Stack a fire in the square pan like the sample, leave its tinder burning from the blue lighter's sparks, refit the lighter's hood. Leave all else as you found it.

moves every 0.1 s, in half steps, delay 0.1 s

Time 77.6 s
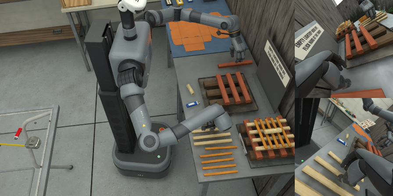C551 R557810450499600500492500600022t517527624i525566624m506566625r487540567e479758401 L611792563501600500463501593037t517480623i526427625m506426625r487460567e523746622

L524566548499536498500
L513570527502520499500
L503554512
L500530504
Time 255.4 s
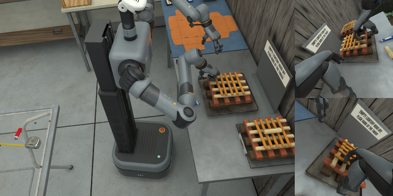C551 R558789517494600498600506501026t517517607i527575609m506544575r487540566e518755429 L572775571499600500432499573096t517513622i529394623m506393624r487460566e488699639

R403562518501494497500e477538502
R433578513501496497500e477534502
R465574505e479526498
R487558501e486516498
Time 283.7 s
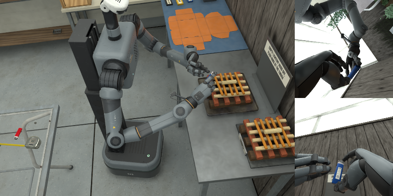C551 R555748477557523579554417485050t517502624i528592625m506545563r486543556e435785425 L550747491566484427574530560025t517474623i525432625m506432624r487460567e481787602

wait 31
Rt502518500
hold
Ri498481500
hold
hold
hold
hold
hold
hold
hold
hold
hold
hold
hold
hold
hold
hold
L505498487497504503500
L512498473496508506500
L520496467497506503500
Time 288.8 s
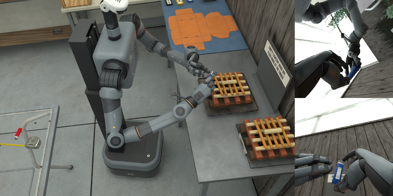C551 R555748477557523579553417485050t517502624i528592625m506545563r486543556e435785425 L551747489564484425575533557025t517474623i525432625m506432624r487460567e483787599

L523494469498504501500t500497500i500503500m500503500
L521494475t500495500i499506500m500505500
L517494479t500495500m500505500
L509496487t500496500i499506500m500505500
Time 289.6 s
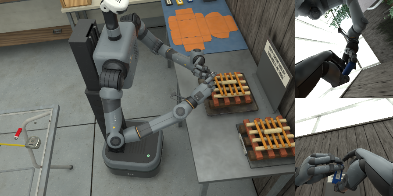C551 R555748477557523579553417485050t516502624i528592625m506545563r486543556e435785425 L556746482563483424576534556011t517470624i524443625m506442625r487460567e489786593

Lm500505500
Lt500493498i500506498m500502498
Lt502480494i499512496m500507496r500500498
Lt503469488i499517493m500512493r500500497
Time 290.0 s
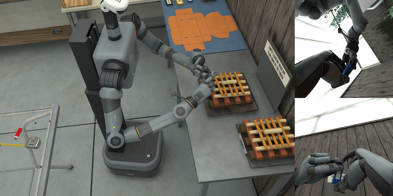C551 R555748477557523579554417485050t516502624i528592625m506545563r486543556e435785425 L556746482563484424576534556009t517470623i524445625m506444625r487460567e489786593

Lt504467486i499518492m500515492r500500497
Rt503518500 Li498519492r500500497
Li498519491r500500497
Lr500500497
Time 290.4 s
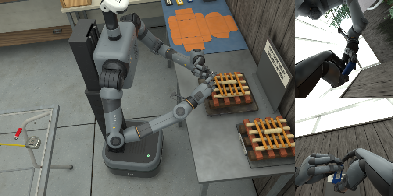C551 R555748477557523579554417485050t517502624i528592625m506545563r486543556e435785425 L556746482563484424576534556006t516468623i524445625m506444624r487460562e489786593

Lm500516491r500500497
hold
Lr500499497
hold
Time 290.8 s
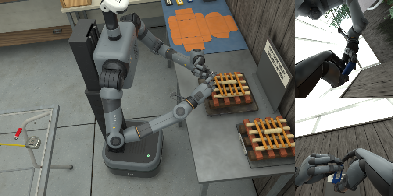C551 R555748477557523579554417485050t517502624i528592625m506545563r486543556e435785425 L556746482563484424576534556006t516468623i524445625m506445624r487460559e489786593

hold
Lt505468486r500499499
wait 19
Lt506468486r500499499
hold
hold
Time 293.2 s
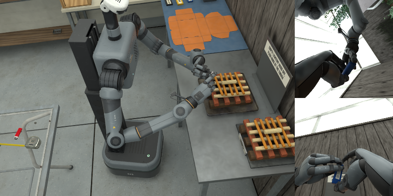C551 R555748477557523579554417485050t517502624i528592625m506545563r486543556e435785425 L556746482563484424576534556006t516468623i524445625m506445624r486458556e489786593

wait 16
R499500498t502516500i498483500
Rt501507501i499492501
R497498497t500499500i500501500
R494498492t500499500 L500500500500498500500
R486494475504492498500t500499500i500501500 L497498497507490497500
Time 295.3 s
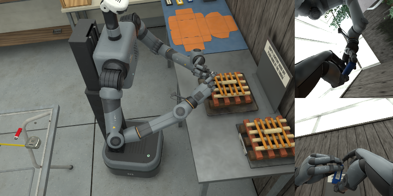C551 R555748477557523579554417485052t516501624i528593625m506545563r486543556e434785424 L556746482563484424576534556006t517468623i524445625m506445624r486457556e489786593

R480490461507482497500t500498500i500502500 L491498491512484492500
R486484460500476504500t500494500i500505500m500499505r500499504 L487496486515478489500
R497478469491474513500t500501500i500499500m500498512r500498510e524434423 L486496484516476488500
R503472477480472518500t500509500i499491500m500499511e536410411 L489496485519476489500
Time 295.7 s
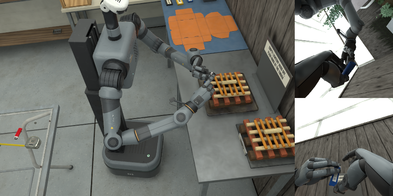C551 R552745470546524586557418492057t516497624i528597625m506544566r487542559e436776414 L554745480572486432569524568006t517468623i524445625m506445624r486457556e491784597

R506470480474470521500i499490500r500499506 L489498485519476489500
R508470483472468520500t500509499i499491499 L485496483518476487500
R507472486471470518500t500509499i499491499 L483494482518476487500
R507474486470470516500t500510500i499489500 L487494486516476488500
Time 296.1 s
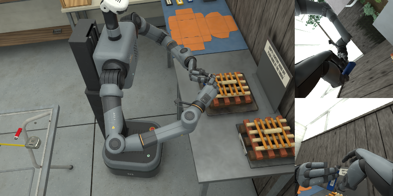C551 R552741466524542587566427517041t517508624i527586625m506544575r487540566e443759401 L552745477581487442559509580006t517468623i524445625m506445624r486457556e501773604

R506476489468470512500t500510500i499488500 L493498490516474488500e583364499
R506476493466472511500t500508500i499488500 L492500488519474489500e563398473
R505478496464472508500t500507500i499489500 L491500486521472488500
R504478500465472505500t500508500i499495500 L489500485521474488500
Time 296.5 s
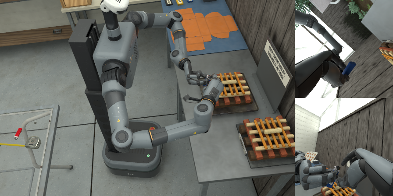C551 R552736464500563578566441547022t517519624i526572625m506544575r487540567e455740395 L550744475589486457543494590006t517468623i524445625m506445624r486457556e520745605

R503478505464474503500t500499500i500499500 L488500484519474489500
R501476511461476501500t501504499i500493498m500500499r500500499 L489498485517476490500
R500476513460478499500t500501500i500498500m500500499r500500501 L488498488517478490500
R498476514463480497500t500504500m500499500r500500501 L491498489516480491500
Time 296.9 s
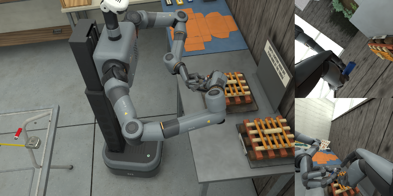C551 R552732464484583553553463576013t517524623i525563624m506544575r487540566e471726398 L548744472595482474522476595006t517468623i524445625m506445624r486457556e527738591

R494480511470484496500t500501500i500501500m500500501r500500501 L491500489514482491500
R496488506483490497500t501509498i500492497m500500498r500500498 L495498494508488494500
Rt500501500i500499500m500501500r500500499 L497498497
Rt500505499i499495499m500500499r500500498
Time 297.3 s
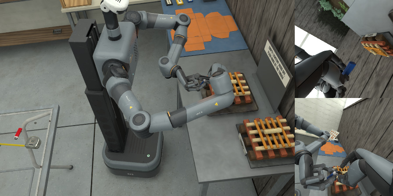C551 R551729465481592535545476586008t517528623i525562624m506544575r487540567e476722400 L547744471596479482510467594006t517468623i524445625m506445624r486457556e528738584

Rt500509498i499493498m500500497r500500497 Lt506468486i498520491m500514492
Rt499498501i500504501m500500501r500500501
hold
R498500501
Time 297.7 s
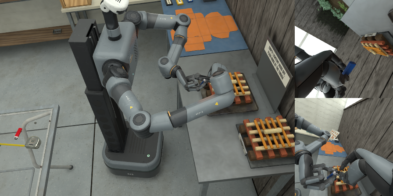C551 R551729465481592535544476586003t517533623i525559624m506544573r487540565e476722400 L547743471596479483510467594006t517468623i524445625m506445624r486457556e529738584

R497500503 L499500498
Rt501499500
hold
hold
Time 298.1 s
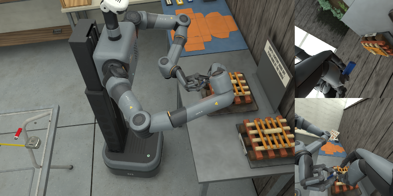C551 R551729465481592535544476586010t517528624i525564625m506544575r487540567e475722400 L547743470596479483510467594006t517468623i524445625m506445624r486457556e529738584

R499514507494504501500
R497530512489506501500t500503500i500498500
R495532513492504502500t500505500i500496500
R494526511i500496500
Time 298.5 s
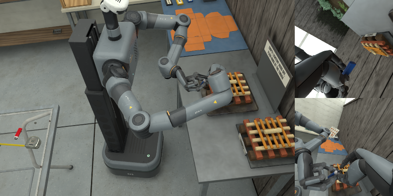C551 R551733467481593531547480586008t517529624i525563625m506544575r487540567e475722400 L547743470596479483510467594006t517468623i524445625m506445624r486457556e529738584

R496514506t500505500i500496500
Rt500504500i500496500
Rt500505500i500495500
Rt500506500i500501500
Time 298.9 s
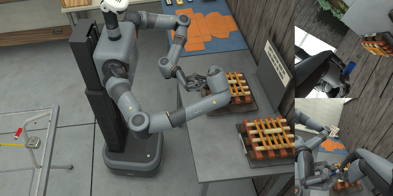C551 R550736468481593531547481586002t517533624i525559625m506544575r487540567e474722399 L547744470596479483510467594006t517468623i524445625m506445624r486457556e529738584

Rt500507499i500501499
Rt501508497i499491497m500500499
Rt502519492i498477491m500500497r500500497
Rt504529486i497467484
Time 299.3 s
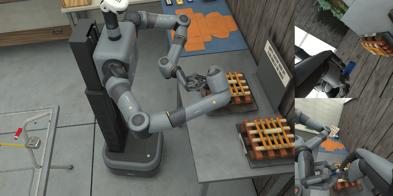C551 R550736468481593531547481586000t516536624i525559625m506544574r487540567e474722399 L547744471596479483510467594006t518468623i524445625m506446624r486457556e529738584

Rt505532485i497468482m500500497r500500497
R502498499t507530486m500500497r500500497
R503492497i498470483m500500497r500500497
R502488495m500500497r500500497
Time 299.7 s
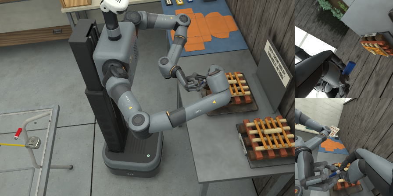C551 R550735468481593531547481586000t514537623i524556625m506544570r487540562e474722399 L547743470596479483510467594006t517468623i524445625m506445624r486457556e529738584

R504484494m500500497r500500497
R506480493
R506478493m500500497r500501498 L499506503
R506474493
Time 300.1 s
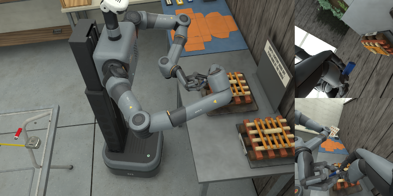C551 R551733467480593531547481586000t514540622i524553624m506544567r487540559e475722400 L547743470596478483510467594006t516468623i524445625m506444625r486457556e529738584

R504480494t506523489i498477487m500500497r500501498
R501490497t507519491i498482489m500501498r500501499
Rt504489505i501512506m500499510r500499509
Rt504491506i501510507
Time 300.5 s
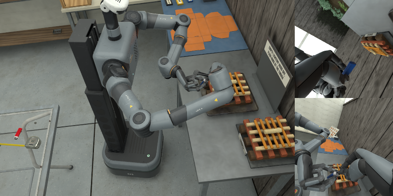C551 R551730466481593531547481586000t512551618i523541619m506545565r487542558e476720400 L547743470596479483510467594006t517468623i524445625m506445624r486457556e529738584

Ri501507505 Lt504469486
Rt505501500i500500499m500501502r500500501
R500498500t505499500i500504500
Rt503490501i501512502r500501500
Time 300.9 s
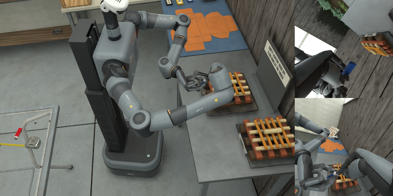C551 R551730466481593531547481586000t512548621i523544622m506544574r487540566e476720400 L547743470596479483510467594006t517468623i524445625m506445624r486457556e529738584

R500498500t501481502i502519503m500500501r500500501
Rt500480503i502520504
Rt500482503
Rt502492501
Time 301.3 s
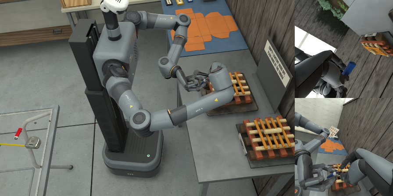C551 R551729466481593531547481586005t513532623i525563625m506544575r487540567e476720400 L547743470596479483510467594006t517468623i524445625m506445624r486457556e529738584

Rt503497500
hold
hold
hold
R495514504503500501500t501500501i500499500
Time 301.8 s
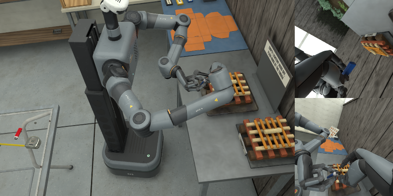C551 R551729466481593531547481586011t516527623i525566625m506544575r487540567e476720400 L547743470596479483510467594006t517468623i524445625m506445624r486457556e529738584

R493528510504500500500t501501501i499495500
R493532510t501504501i499493500
R494524507t500505500i499493499
Rt500505500i499492499
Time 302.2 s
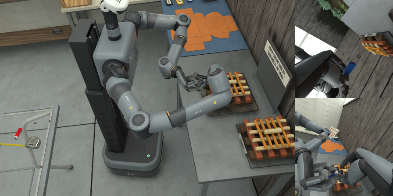C551 R550735468481592533547479586006t517529624i525560626m506544575r487540567e474723399 L547743470596479483510467594006t517468623i524445625m506445624r486457556e529738584

R499504503t500505500i499493500
Rt501506500i500499500
Rt501504500
Rt502513496i499484494m500500499r500500499
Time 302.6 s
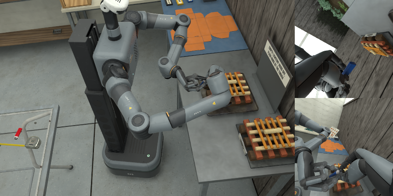C551 R550735468481592533547479586002t516532624i524557626m506544575r487540567e474723399 L547744470596479483510467594006t517468623i524445625m506445624r486457556e529738584

Rt503524490i498471487m500500497r500500497
Rt505533484i497464479
Rm500500497r500500497
Rt507533485i497466480m500500497r500500497
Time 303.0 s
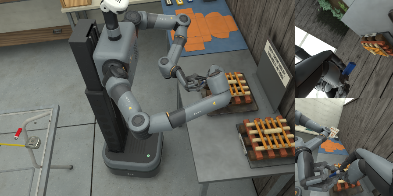C551 R550735468481592533547479586000t514535623i524555625m506544572r487540564e474723399 L547744470596479483510467594006t516468623i524445625m506445624r486457556e529738584

R501498497m500500497r500500497
R502492495m500500497r500500497
R502488495 Lt507470487i498521490m500516492
R504486494t509532485m500500497r500501497
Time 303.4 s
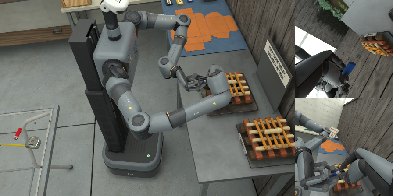C551 R550735468481592533547479586000t513535623i524554625m506544568r487540560e474722399 L547743470596478483510467594006t516467623i524445625m506443625r486457556e529738584

R504484494
R504484494t510532485m500500497r500501498
hold
R503488497
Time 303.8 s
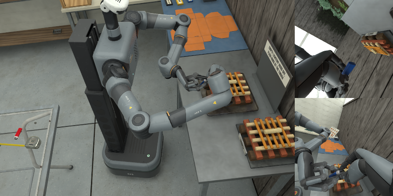C551 R550733467480592533547480586000t513536623i524555626m506544566r487541558e475722399 L547742470596478483510467594006t516467623i524445625m506443625r486457556e529738584

Ri497465479m500501498r500501499
Rt507526487i498471482
Ri498475484r500501499
Rt508517491i499483489
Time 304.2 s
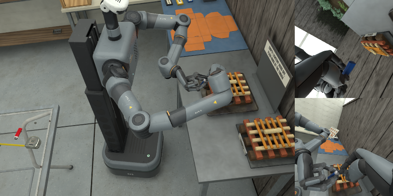C551 R551732467481592533547479586000t513550618i523537618m506545563r486542557e475722400 L547743470596479483510467594006t518468623i524445625m506445625r486457556e529738584

hold
hold
R503490497i499484488
R504480494t506512494i499489492m500500502r500500501
